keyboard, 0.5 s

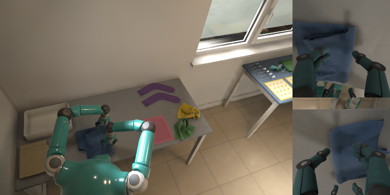R -196 1480 766, -14 99 -5, -93 -14 -34, 56, tips 0 -37 146, 12 36 147, -12 36 147. L -260 1478 921, -15 99 -5, 93 16 33, 55, tips 0 37 146, 12 -36 147, -12 -36 147. Base. Camera 1567, 5 76 65, 100 -7 0

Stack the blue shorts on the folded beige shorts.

R> d6 f2 w2 L> d6 f3 w2
